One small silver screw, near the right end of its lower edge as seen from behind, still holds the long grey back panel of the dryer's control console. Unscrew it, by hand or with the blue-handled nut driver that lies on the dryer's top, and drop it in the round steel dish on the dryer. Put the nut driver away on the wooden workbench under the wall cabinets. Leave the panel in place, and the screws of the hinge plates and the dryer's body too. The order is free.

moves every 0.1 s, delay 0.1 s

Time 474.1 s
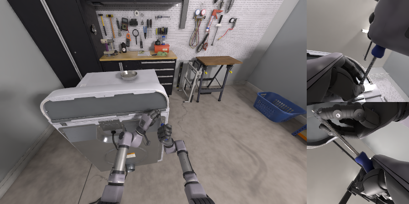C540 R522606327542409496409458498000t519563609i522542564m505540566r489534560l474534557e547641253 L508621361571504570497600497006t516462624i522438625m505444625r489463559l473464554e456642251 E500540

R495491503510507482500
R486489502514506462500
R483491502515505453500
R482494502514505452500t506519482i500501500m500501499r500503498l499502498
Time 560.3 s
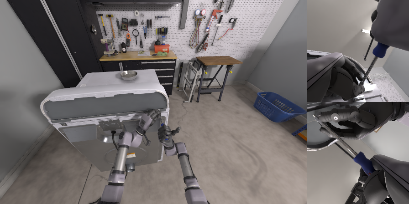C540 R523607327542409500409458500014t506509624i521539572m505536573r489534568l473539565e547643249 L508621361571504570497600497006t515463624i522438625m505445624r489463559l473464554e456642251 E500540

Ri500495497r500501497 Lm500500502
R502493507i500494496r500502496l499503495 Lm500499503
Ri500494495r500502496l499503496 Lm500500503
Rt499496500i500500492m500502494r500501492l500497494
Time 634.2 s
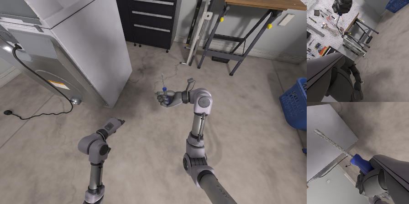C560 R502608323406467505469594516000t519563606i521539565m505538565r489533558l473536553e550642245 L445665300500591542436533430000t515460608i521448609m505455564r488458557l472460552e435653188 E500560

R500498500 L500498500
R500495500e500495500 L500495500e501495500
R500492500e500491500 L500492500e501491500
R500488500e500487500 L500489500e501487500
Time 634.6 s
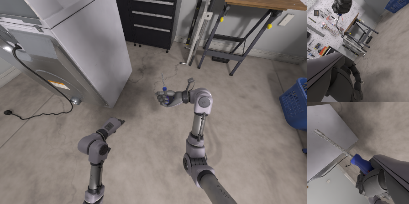C560 R502607323406467505469594516000t519563606i521539565m505538565r489533558l473536553e550642245 L445665300500591542436532430000t515460608i521448609m505455564r488458557l472460552e434653188 E500560

R500486500e500485500 L500486500e501485500
R500482500e500482500 L500482500e501482500
R500479500e500480500 L500479501e500480501
R500476500e500478501 L500476501e500479501
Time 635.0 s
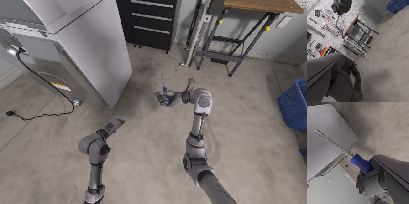C560 R502607323406467505469594516000t519563606i521539565m505538565r489533558l473536553e549642245 L445665300500591542436532430000t515460608i521448609m505455564r488458557l472460552e434653188 E500560

R500474501e500477503 L500474500e500479502
R500475501e500478502 L500475500e500479501
R500477500e500478501 L500477500e500479501
R500479500e500479500 L500480500e500479500
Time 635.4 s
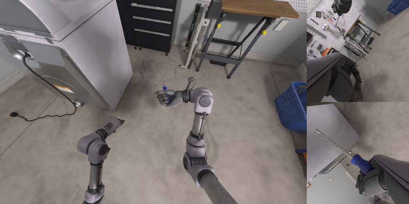C560 R502606323406467505469594516000t519563606i521539565m505538565r489533558l473536553e549642246 L445663300500591542436532430000t515460608i521448609m505455564r488458557l472460552e434653189 E500560

R500479499e500479500 L500479500e500479500
R500480500e500479500 L500480500e500479500
R500480500e500479499 L500480500e500479499
R500480500e500479500 L500480500e500479499
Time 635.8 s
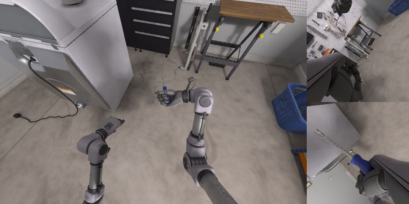C560 R502606323406467505469594516000t519563606i521539565m505538565r489533558l473536553e549642246 L445663300500591542436532430000t515460608i521448609m505455564r488458557l472460552e434653189 E500560

R500478500e500479500 L500478500e500479500
R500479500e500479500 L500479500e500479500
R500480500e500479500 L500480500e500479500
R500479500e500479500 L500479500e500479500
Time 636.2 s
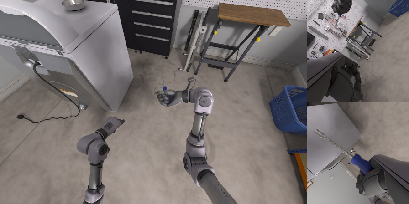C560 R502606323406467505469594516000t519563606i521539565m505538565r489533558l473536553e549642246 L445663300500591542436532430000t515460608i521448609m505455564r488458557l472460552e434653189 E500560

R500478500e500479500 L500479500e500479500
R500479500e500479500 L500479500e500479500
R500480500e500480500 L500480500e500479500
R500480500e500479500 L500480500e500479500
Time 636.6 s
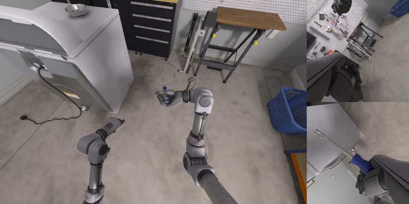C560 R502606323406467505469594516000t519563606i521539565m505538565r489533558l473536553e549642246 L445663300500591542436532430000t515460608i521448609m505455564r488458557l472460552e434653189 E500560

R500480500e500479500 L500480500e500479500
R500478500e500478500 L500478500e500479500
R500478500e500478500 L500478500e500479500
R500478500e500479500 L500479500e500479500
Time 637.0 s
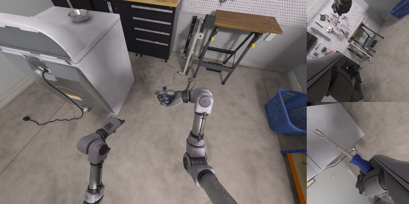C560 R502606323406467505469594516000t519563606i521539565m505538565r489533558l473536553e549642246 L445663300500591542436532430000t515460608i521448609m505455564r488458557l472460552e434653189 E500560

R500480500e500480500 L500480500e500480500
R500480500e500479500 L500480500e500479500
R500479500e500479500 L500479500e500479500
R500478500e500478500 L500478500e500479500
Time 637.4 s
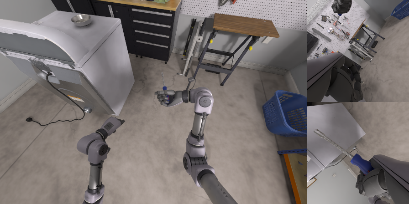C560 R502606323406467505469594516000t519563606i521539565m505538565r489533558l473536553e549642246 L445663300500591542436532430000t515460608i521448609m505455564r488458557l472460552e434653189 E500560

R500478500e500479500 L500478500e500479501
R500479500e500479500 L500479500e500479500
R500479500e500479500 L500479501e500479500
R500479500e500479500 L500480500e500479500
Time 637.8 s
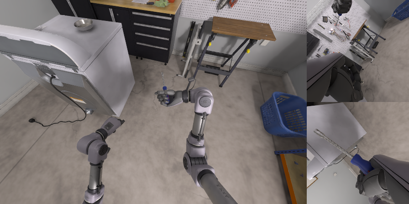C560 R502606323406467505469594516000t519563606i521539565m505538565r489533558l473536553e549642246 L445663300500591542436532430000t515460608i521448609m505455564r488458557l472460552e434653189 E500560

R500479500e500479500 L500479500e500479500
R500480500e500479500 L500479500e500479500
R500481500e500479500 L500480500e500479500
R500479500e500479500 L500480500e500479500
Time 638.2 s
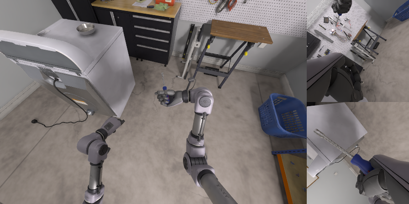C560 R502606323406467505469594516000t519563606i521539565m505538565r489533558l473536553e550642246 L445663300500591542436532430000t515460608i521448609m505455564r488458557l472460552e434653189 E500560

R500478500e500479501 L500479500e500479500
R500479500e500479500 L500479500i500504496e500479500
R500480501e500479500 L500479500e500479500
R500479500e500479500 L500479500e500479500
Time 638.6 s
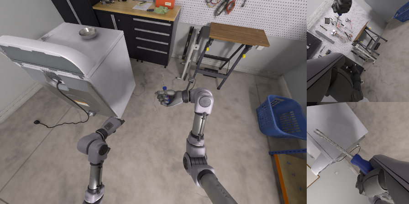C560 R502606323406467505469594516000t519563606i521539565m505538565r489533558l473536553e549642246 L445663300500591542436532430000t515460608i521448609m505455564r488458557l472460552e434653189 E500560

R500479500e500479500 L500480500e500479500
R500483500e500480499 L500483500e501479499
R500486500e500481497 L500486500e501479498
R500489500e500486498 L500489500e501485499
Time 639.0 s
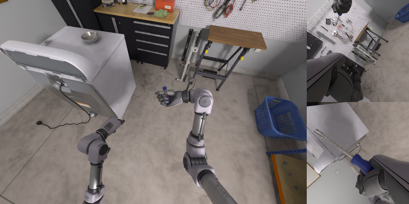C560 R502606323406467505469594516000t519563606i521539565m505538565r489533558l473536553e550642245 L445664300500591542436532430000t515460608i521448609m505455564r488458557l472460552e434653188 E500560

R500492500e500492500 L500492500e500491500
hold
hold
hold
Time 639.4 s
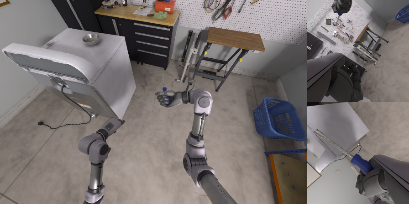C560 R502608323406467505469594516000t519563606i521539565m505538565r489533558l473536553e550642245 L445665300500591542436532430000t515460608i521448609m505455564r488458557l472460552e435653188 E500560

hold
hold
R500497500e500497500 L500497500e500497500
R500493500e500493500 L500493500e500493500
R500488500e500488500 L500489500e500488500
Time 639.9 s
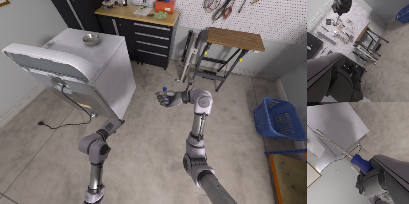C560 R502607323406467505468594516000t519563606i521539565m505538565r489533558l473536553e550643245 L445665300500591542436532430000t515460608i521448609m505455564r488458557l472460552e435654188 E500560

R500485500e500485500 L500485500e500485500
R500481500e500481500 L500481500e500481500
R500478500e500478501 L500477500e500479500
R500474500e500477502 L500474500e500479501
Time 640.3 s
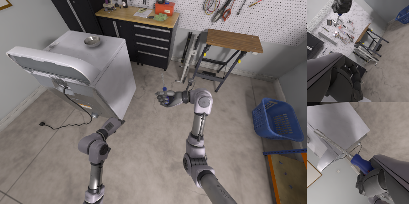C560 R502607323406467505468594516000t519563606i521539565m505538565r489533558l473536553e550643245 L445665300500591542436532430000t515460608i521448609m505455564r488458557l472460552e435654188 E500560

R500473500e500477503 L500474500e500479502
R500476501e500478502 L500476500e500479501
R500478500e500478501 L500477500e500478501
R500479500e500478500 L500479500e500478500
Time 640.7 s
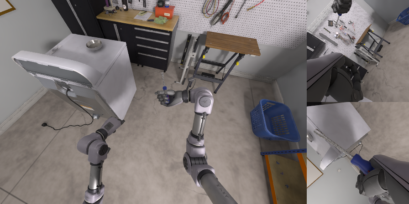C560 R502606323406467505469594516000t519563606i521539565m505538565r489533558l473536553e550643246 L445663300500591542436532430000t515460608i521448609m505455564r488458557l472460552e434654189 E500560

R500478500e500479500 L500479500e500478500
R500479500e500479500 L500480500e500479500
R500479500e500479500 L500479500e500479500
R500479500e500479500 L500479500e500479500
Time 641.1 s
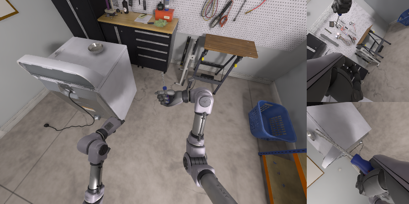C560 R502606323406467505469594516000t519563606i521539565m505538565r489533558l473536553e550643246 L445664300500591542436532430000t515460608i521448609m505455564r488458557l472460552e434654189 E500560

R500479500e500479500 L500479500e500479500
R500479500e500479500 L500479501e500479501
R500479500e500478500 L500478500e500478500
R500478500e500478500 L500478500e500478500
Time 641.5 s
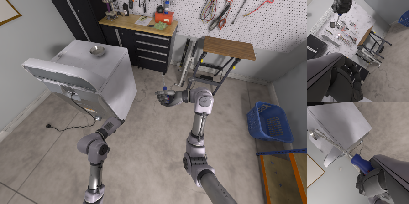C560 R502606323406467505469594516000t519563606i521539565m505538565r489533558l473536553e550643246 L445663300500591542436532430000t515460608i521448609m505455564r488458557l472460552e434654189 E500560

R500478500e500478500 L500479500e500478500
R500478500e500478500 L500478500e500478500
R500479500e500478500 L500479500e500478500
R500479500e500479500 L500479500e500479500
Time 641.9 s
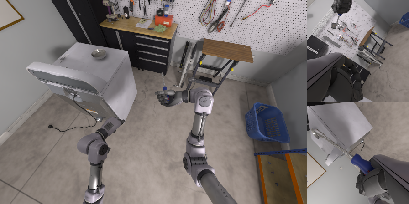C560 R502606323406467505469594516000t519563606i521539565m505538565r489533558l473536553e550643246 L445663300500591542436532430000t515460608i521448609m505455564r488458557l472460552e434654189 E500560

R500478500e500479501 L500479500e500479500
R500478500e500479501 L500478500e500479500
R500478500e500478500 L500478500e500479500
R500479500e500479500 L500479500e500479500
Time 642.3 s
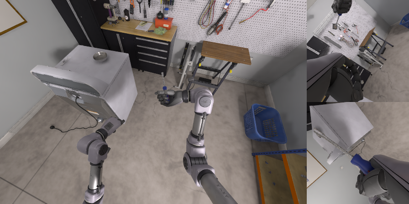C560 R502606323406467505469594516000t519563606i521539565m505538565r489533558l473536553e550643246 L445663300500591542436532430000t515460608i521448609m505455564r488458557l472460552e434654189 E500560

R500480500e500479500 L500480500e500479500
R500480500e500480500 L500480500e500479500
R500479500e500479500 L500479500e500479500
R500479500e500479500 L500479500e500479500
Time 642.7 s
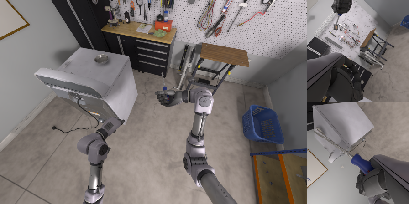C560 R502606323406467505469594516000t519563606i521539565m505538565r489533558l473536553e550643246 L445663300500591542436532430000t515460608i521448609m505455564r488458557l472460552e434654189 E500560

R500480500e500479500 L500480500e500479500
R500481500e500479499 L500481500e500479499
R500483500e500480498 L500483500e501479499
R500486500e500482498 L500486500e501481498
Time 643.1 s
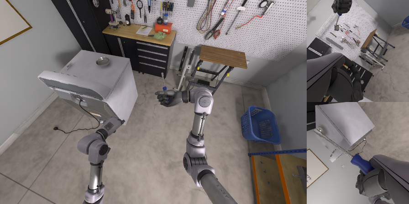C560 R502606323406467505469594516000t519563606i521539565m505538565r489533558l473536553e550643245 L445664300500591542436532430000t515460608i521448609m505455564r488458557l472460552e434654189 E500560

R500491500e500488498 L500491500e500487499
R500496500 L500496500
hold
hold
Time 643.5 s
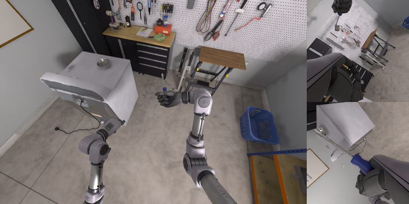C560 R502608323406467505469594516000t519563606i521539565m505538565r489533558l473536553e550642245 L445666300500591542436532430000t515460608i521448609m505455564r488458557l472460552e435653188 E500560

hold
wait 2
B503500501
B507499502
B512499504
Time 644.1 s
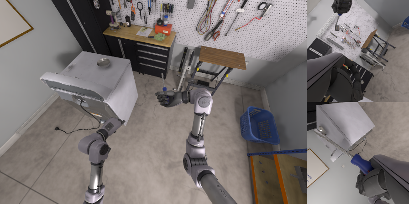C560 R502608323406467505469594516000t519563606i521539565m505538565r489533558l473536553e550642244 L445665300500591542436532430000t515460608i521448609m505455564r488458557l472460552e435653188 E500560

B517498505
B522498507
B527497508
B531497509
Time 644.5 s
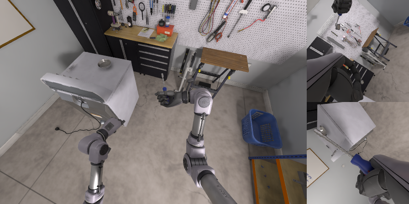C560 R502608323406467505469594516000t519563606i521539565m505538565r489533558l473536553e550642243 L445665300500591542436532430000t515460608i521448609m505455564r488458557l472460552e434653187 E500560

B535497511
B538496512
B542496513
B547496514
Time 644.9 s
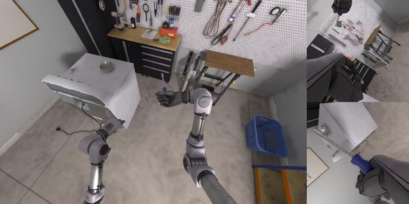C560 R502608323406467505468594516000t519563606i521539565m505538565r489533558l473536553e550642242 L445665300500591542436532430000t515460608i521448609m505455564r488458557l472460552e434653186 E500560

B551496516
B554495517
B558494518
B561494519
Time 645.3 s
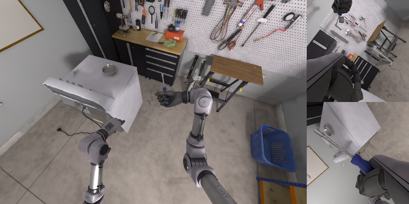C560 R502608323406467505468594516000t519563606i521539565m505538565r489533558l473536553e550642241 L445665300500591542436532430000t515460608i521448609m505455564r488458557l472460552e434653185 E500560

B563495519
B566495521
B568494521
B570494522
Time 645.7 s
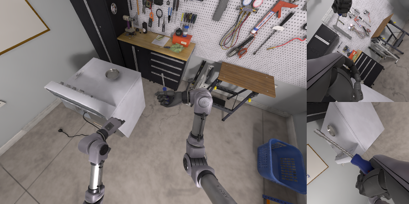C560 R502607323406467505468594516000t519563606i521539565m505538565r489533558l473536553e550642241 L445665300500591542436533431000t515460608i521448609m505455564r488458557l472460552e434653185 E500560

B572494522
B575494523
B575493523
B576493523
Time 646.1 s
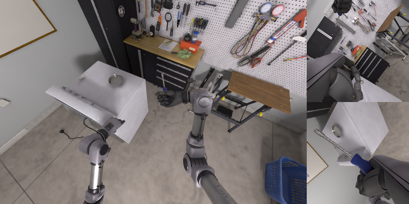C560 R502607323406467505468594516000t519563606i521539565m505538565r489533558l473536553e550642240 L445665300500591542436533431000t515460608i521448609m505455564r488458557l472460552e434653185 E500560

B577494524
B577494524
B578494524
B578493524
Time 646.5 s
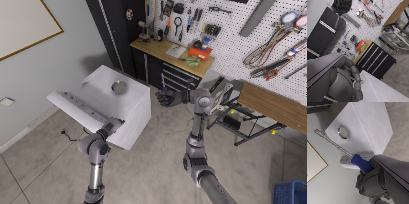C560 R502607323406467505468594516000t519563606i521539565m505538565r489533558l473536553e550642240 L445665300500591542436532430000t515460608i521448609m505455564r488458557l472460552e434653185 E500560

B577493524
B576493524
B575494523
B575494523
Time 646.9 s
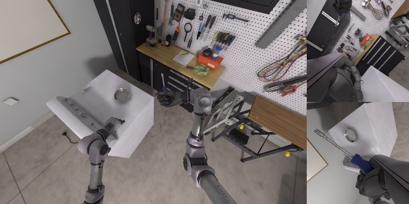C560 R502608323406467505468594516000t519563606i521539565m505538565r489533558l473536553e550642240 L445665300500591542436532430000t515460608i521448609m505455564r488458557l472460552e434653185 E500560

B573494522
B571494522
B568494521
B566494521
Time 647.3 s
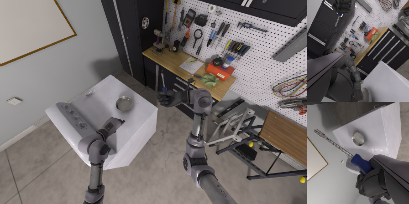C560 R502607323406467505468594516000t519563606i521539565m505538565r489533558l473536553e550642241 L445665300500591542436533431000t515460608i521448609m505455564r488458557l472460552e434653185 E500560

B565494520
B560495519
B557495518
B555495517
